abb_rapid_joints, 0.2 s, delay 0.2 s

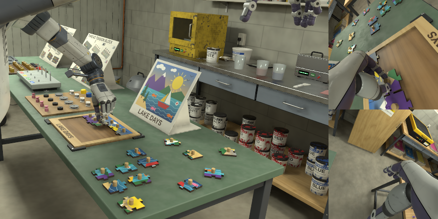R joints 110 17 -82 83 -106 91 -116, 607 -13 469, 0 0 -100, 100 0 0, 96, tips 15 -12 123, 21 106 124, 4 106 125, -13 107 122, -28 104 102. L joints 55 84 -99 54 -24 68 58, 345 635 36, 0 0 -100, -45 90 0, 1, tips 15 -35 124, 16 -58 125, 7 -44 66, -10 -42 59, -22 -41 54. Torso joints 790. Camera 247 -568 478, 27 91 -31, 96 -26 7
T_ROB_R: MoveAbsJ [110.3,17.4,-81.5,83.0,-106.1,91.3,-115.8], vmax, fine, tool0;
T_ROB_R: g_MoveTo 96.0;
T_ROB_R: Set_thumb [15.0,-12.0,123.1];
T_ROB_R: Set_index [21.1,105.6,124.2];
T_ROB_R: Set_middle [4.0,106.3,125.3];
T_ROB_R: Set_ring [-12.5,106.7,121.6];
T_ROB_R: Set_little [-28.1,104.4,102.2];
T_ROB_L: MoveAbsJ [54.9,83.5,-98.7,54.0,-24.3,67.7,58.4], vmax, fine, tool0;
T_ROB_L: g_MoveTo 1.0;
T_ROB_L: Set_thumb [15.5,-35.5,124.2];
T_ROB_L: Set_index [16.3,-58.5,125.4];
T_ROB_L: Set_middle [6.6,-44.5,65.9];
T_ROB_L: Set_ring [-10.1,-42.3,58.8];
T_ROB_L: Set_little [-21.7,-40.6,53.6];
Set_torso [790.1];

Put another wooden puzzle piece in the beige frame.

T_ROB_R: MoveAbsJ [110.3,17.5,-81.5,83.1,-106.1,91.3,-115.8], vmax, fine, tool0;
T_ROB_L: MoveAbsJ [53.5,81.1,-98.8,49.2,-21.6,71.2,55.3], vmax, fine, tool0;
T_ROB_L: g_MoveTo 0.0;
T_ROB_L: Set_thumb [16.1,-40.1,123.0];
T_ROB_L: Set_index [16.8,-53.2,124.3];
T_ROB_L: Set_middle [6.5,-44.5,65.8];
T_ROB_L: Set_ring [-10.2,-42.4,58.9];
T_ROB_L: Set_little [-21.4,-40.6,53.8];
